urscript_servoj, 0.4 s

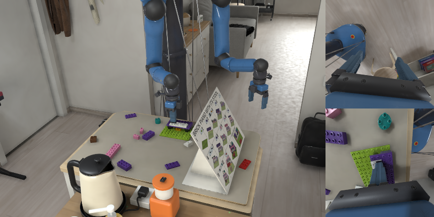R joints 13 -22 126 0 -104 -51, 292 -262 66, 0 0 -100, -62 78 0, 0. L joints 0 -2 109 0 -107 -93, 420 213 72, 0 0 -100, 100 -6 0, 94. Torso joints 735. Base. Camera 1527 -988 938, -77 41 -49, 50 86 -6
servoj([0.2192, -0.3757, 2.1942, 0.0027, -1.8221, -0.8881]) # right
rq_move(255) # right
servoj([-0.0087, -0.0323, 1.9076, -0.0027, -1.8716, -1.6180]) # left
rq_move(0) # left
set_torso([0.735])
set_base([0.000, 0.000, 0.0000])

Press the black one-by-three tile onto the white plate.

servoj([0.2208, -0.3763, 2.1628, 0.0026, -1.7888, -0.8898]) # right
servoj([-0.0118, -0.0276, 1.9024, -0.0038, -1.8730, -1.6153]) # left
set_base([0.000, 0.000, 0.0002])
